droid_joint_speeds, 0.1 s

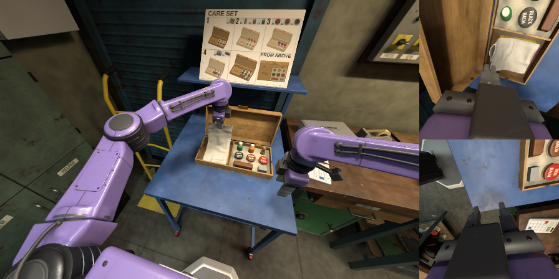R joints 145 36 43 119 -32 -78 -12, 422 -151 967, 0 0 -100, 100 2 0, 44. L joints 101 20 84 60 -58 -100 -17, 670 121 983, 24 1 -97, -97 -2 -24, 2. Torso joints 691. Base. Camera 129 22 1412, 69 20 -69, 27 -96 0

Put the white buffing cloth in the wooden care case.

[0.00, 0.00, 0.00, 0.00, 0.00, 0.00, 0.00, 0.53, -0.09, 0.01, -0.10, 0.06, -0.01, 0.05, 0.02, 0.99, 0.000, 0.000, 0.000, 0.00]
